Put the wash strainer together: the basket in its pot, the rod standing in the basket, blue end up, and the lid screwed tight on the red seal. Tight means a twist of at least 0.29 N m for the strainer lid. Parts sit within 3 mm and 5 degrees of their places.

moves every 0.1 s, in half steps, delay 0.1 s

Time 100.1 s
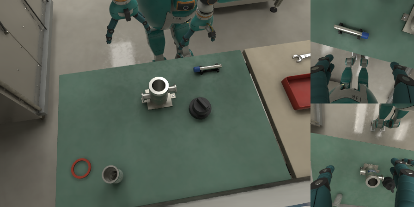C567 R475649378500600500593500536126t500425646i512574647m488574647e414602420 L543679394500600499407500463126t500575645i512426647m488426647e614624417

hold
B503498501
B511492502
B522484504
B532477506
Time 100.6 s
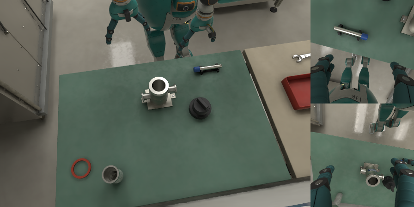C567 R474648376500600500593500537126t500425646i512574647m488574647e413602417 L543678391500600499407500463126t500575645i512426647m488426647e614624415

B539473507
B543470507
B543469508
B541470508
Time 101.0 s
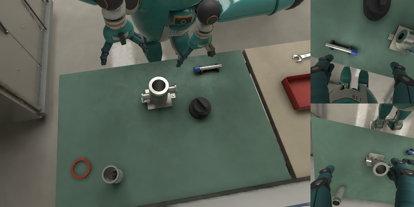C567 R472649353500600500592500539126t500425646i512574647m488574647e410602396 L540679370500600499408500461126t500575645i512426647m488426647e611624397

B536474507
B528480505
B518488503
B507495501
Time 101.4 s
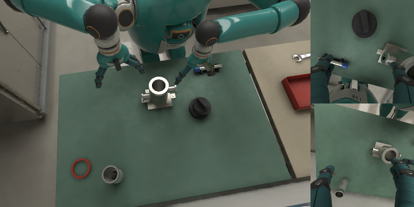C567 R470649333500600501591500541126t500425646i512574647m488574647e407602374 L537679352500600500409500459126t500575645i512426647m488426647e607624380

hold
hold
hold
hold
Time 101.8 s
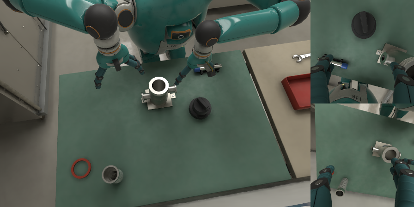C567 R470648334500600500591500541126t500425646i512574647m488574647e407602372 L537678352500600499409500459126t500575645i512426647m488426647e607624378

hold
hold
hold
R498504486500496500500t500507500i500493500m500493500 L502494504500494500500t500492500i500508500m500508500
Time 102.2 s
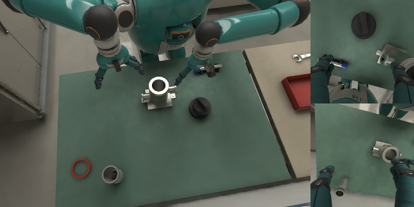C567 R470649333500600500591500541126t500425646i512574647m488574647e407602372 L538679352500600499409500459126t500575645i512426647m488426647e607624378

R496508467500488500500t500512500i500488500m500488500 L505486507500486500500t500488500i500512500m500512500
R492516441500480500500t500511500i500489500m500489500 L509478511500476500500t500489500i500511500m500511500
R489522416500472500500t500509499i500490499m500490499 L510472517500468500500t500491500i500511500m500511500
R489526402500466500500t500507500i500489500m500489500 L510470519500466500500t500493500i500511500m500511500
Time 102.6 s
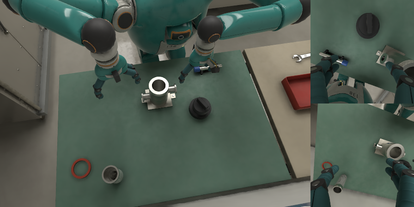C567 R468651324500600501586499551107t500437646i512561647m488561647e409602369 L539675354500600499415500447107t500563646i512438647m488438647e608622379

R487530396498464500500t500506500i500489500m500489500 L512470517500466500500t500494500i500511500m500511500
R487530394498464500500t500506500i500490500m500490500 L512470517502466500500t500494500i500511500m500511500
R487530394498464500500t500506500i500496500m500496500 L512470519502466500500t500494500i500511500m500511500
R487532394498464500500t500507500i500497500m500497500 L512470519500468500500t500493500i500511500m500511500
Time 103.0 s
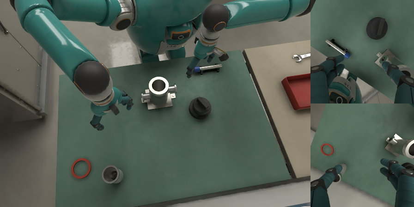C567 R465658301500600501570499572086t500445646i512549647m488549647e419598362 L541668358500600499432500427086t500555646i512452647m488452647e611617382

R487534394498464500500t500499500i500497500m500497500 L512470519500466500500t500492500i500511500m500511500
R489536396496464500500t500507500i500489499m500489499 L512472521502466500500t500491500i500512500m500512500
R489536400496466500500t500504500i500499500m500499500 L512474521502468500500t500491500i500510500m500510500
R492530423498472500500t500509500i500496500m500496500e548546449 L510482517500474500500t500491500i500505500m500505500
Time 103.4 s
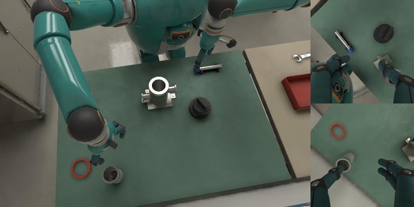C567 R462665278500600501548499588074t500451646i512542646m488542646e434600349 L544662363500600500453500412062t500545646i512466647m488466647e614612386

R494524445498480500500t500500499i500505500m500505500e530544461 L510490515500482500500t500490500i500503500m500503500
R495520457498484500500e527538471 L508496515502484500500t500500499
R498518460498484500500e524548468 L507496513500484500500t500494498i500507498m500507498
R498522464498486500500t500499500e511556473 L505502509500486500500t500495500i500501500m500501500
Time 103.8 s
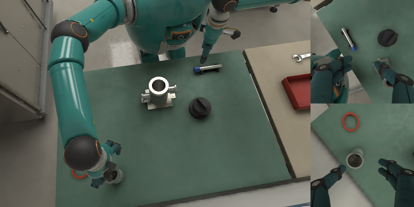C567 R460670266500600501533500594075t500453645i512546646m488546646e444610339 L546660366500600500467500405051t500538646i512470647m488470647e616609389

R495524473498490500500e501554476 L504510504502486500500t500495500
R496518485e498536484 L502510502502490500500t500499500i500499500m500499500
R497508494500498500500 L500504500500496500500t500498500i500499500m500499500
L500500500
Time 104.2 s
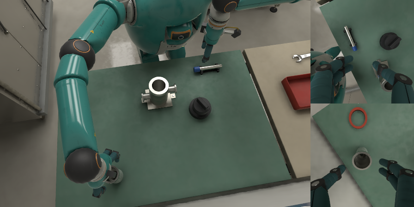C567 R459675261500600500527500596077t500452645i512547646m488547646e445621334 L547661367500600500475500403044t500533645i512472647m488472647e617609390

hold
Rt500502500i500498500m500498500
R500506502t500506500i500495500m500495500
R498514502t500505500i500495500m500495500
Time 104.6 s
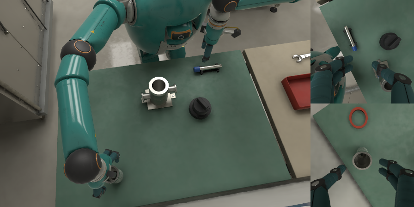C567 R460675261500600500527500596075t500453645i512546646m488546646e446621334 L547661367500600500476500403043t500531645i512471647m488471647e617609390

R496524502t500505500i500495500m500495500
R496536502t500505500i500495500m500495500
R498536500t500505500i500495500m500495500
R498526500t500505500i500495500m500495500
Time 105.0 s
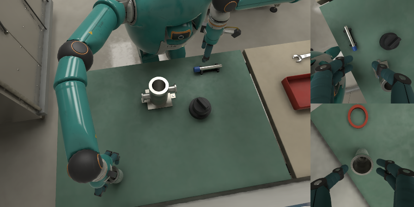C567 R459681261500600500527500596062t500460645i512540646m488540646e444622334 L547661367500600500476500403043t500531645i512471647m488471647e617609390

R500514500t500505500i500495500m500495500
Rt500505500i500495500m500495500
Rt500505500i500495500m500495500
Rt500499500i500495500m500500501
Rt500502500i500499500m500499500
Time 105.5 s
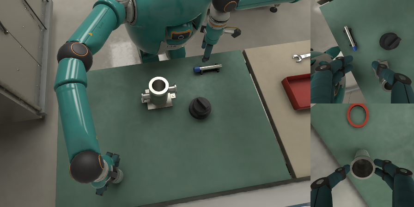C567 R459684261500600500527500596052t500465645i512534646m488535647e443623334 L547661367500600500476500403043t500531645i512471647m488471647e617609390

Rt500513497i500492498m500491498
Rt500524494i500485497m500483496
Rt500528491i500481495m500480495
Rt500526492i500481495m500480495
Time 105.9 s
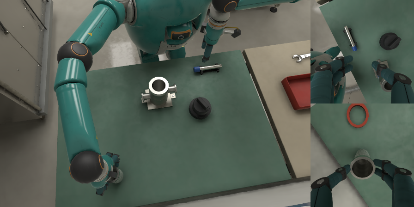C567 R459684261500600500527500596049t500466645i512532646m488534646e443623334 L547661367500600500476500403043t500531645i512471647m488471647e617609390

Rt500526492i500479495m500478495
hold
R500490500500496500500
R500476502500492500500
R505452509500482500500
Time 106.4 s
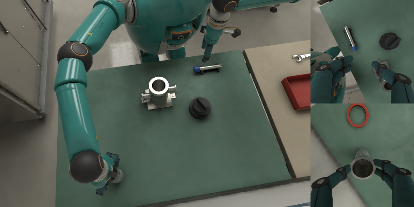C567 R459683261500600500526500597048t500467645i512532646m488533646e443623334 L547661367500600500476500403043t500531645i512471647m488471647e617609390

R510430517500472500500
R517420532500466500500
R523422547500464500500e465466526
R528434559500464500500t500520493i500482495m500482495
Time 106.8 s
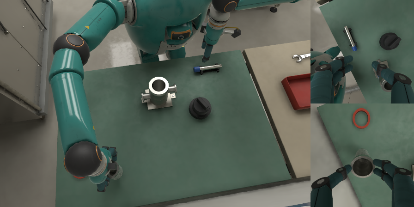C567 R461669265500600500507500600031t500477643i512525645m488525645e441617337 L547661367500600500476500403043t500531645i512471647m488471647e617609390

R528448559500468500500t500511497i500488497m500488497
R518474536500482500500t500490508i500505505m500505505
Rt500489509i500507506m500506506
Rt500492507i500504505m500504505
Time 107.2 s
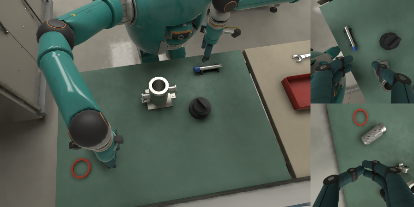C567 R466658276500600499485501599000t500494639i512509642m488509642e433612342 L547661367500600500475500403043t500531645i512471647m488471647e617609390

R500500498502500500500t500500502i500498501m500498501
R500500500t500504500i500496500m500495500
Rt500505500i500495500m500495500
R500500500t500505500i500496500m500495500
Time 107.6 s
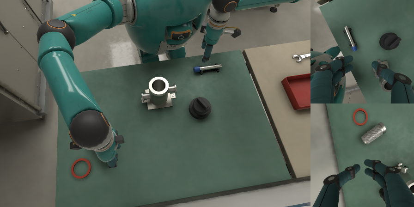C567 R467658276500600500485500599007t500487645i512512646m488512646e434612342 L547661367500600500476500403043t500531645i512471647m488471647e617609390

Rt500499500i500501500m500501500
R496502504498494498500t500487500i500511500m500512500
R491504507494488495500t500479500i500520500m500521500
R483508512489480493500t500474500i500523500m500523500
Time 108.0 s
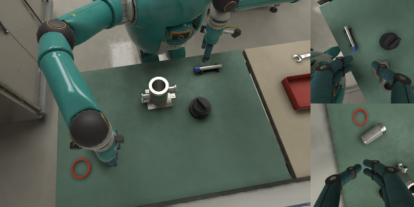C567 R466659276500600499483501599007t500487645i512512646m488512647e433612342 L547661367500600500476500403043t500531645i512471647m488471647e617609390

R478514518487472491500t500473500i500527500m500527500
R476516521485468490500i500520500m500520500
R476516521483468492500
R474514519483468492500
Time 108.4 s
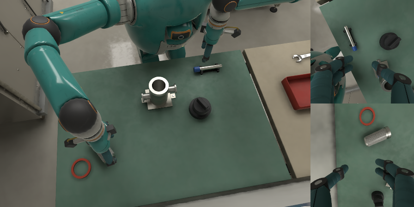C567 R462661280508599491465511593068t500456646i512541647m488541647e420614348 L547661367500600500475500403043t500531645i512471647m488471647e617609390

R474516519483468492500
R474518519483468494500
R476518519482468496500i500501500
R476516519480470496500
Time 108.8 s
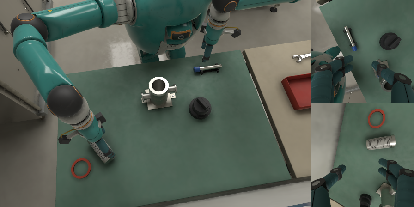C567 R457665284516597480444526579075t500453646i512546647m488546647e407620357 L547661367500600500476500403043t500531645i512471647m488471647e617609390

R476518519480470496500
R476518519480470496500
R474518517478470498500
R476520517478470500500e462532550
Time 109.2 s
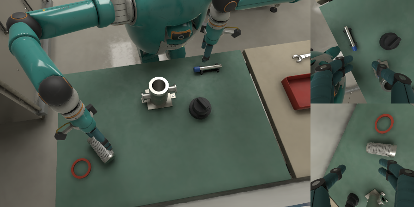C567 R452669288525592470429538559076t500453646i512546647m488546647e396628366 L547661367500600500476500403043t500531645i512471647m488471647e617609390

R476520519478472500500
R476518519476472499500
R476518517476472499500
R476520517476474501500
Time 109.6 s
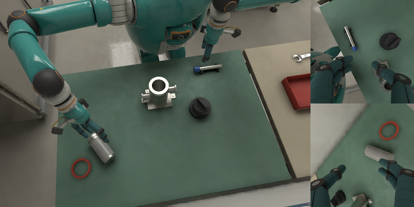C567 R447673292533586461418547534076t500453646i512546647m488546647e389635377 L547661367500600500476500403043t500531645i512471647m488471647e617609390

R476522517474474503500
R478522518474474503500
R478522516474474503500
R478522516473476505500
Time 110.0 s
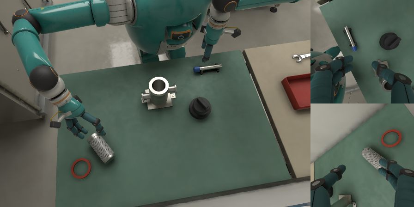C567 R442677296540578452413549507076t500453646i512546647m488546647e384645388 L547661367500600500476500403043t500531645i512471647m488471647e617609390

R478522516473478505500
R478524516471478505500
R478524516471478505500
R478526516471478507500
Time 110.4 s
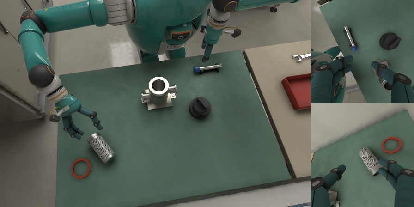C567 R437682299547568444413545481076t500453646i512546647m488546647e382656399 L547661367500600500476500403043t500531645i512471647m488471647e617609390

R478526514469478509500e507552543
R481528512469480509500e509550543
R483530512469482509500e516560540
R483530510469484509500e520564534
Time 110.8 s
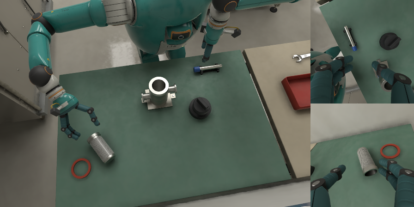C567 R433688302553558438415533458076t500453646i512546647m488546647e383668409 L547661367500600500475500403043t500531645i512471647m488471647e617609390

R485532506469484509500
R490534503469484511500
R496534500467484510500
R500530498471488509500
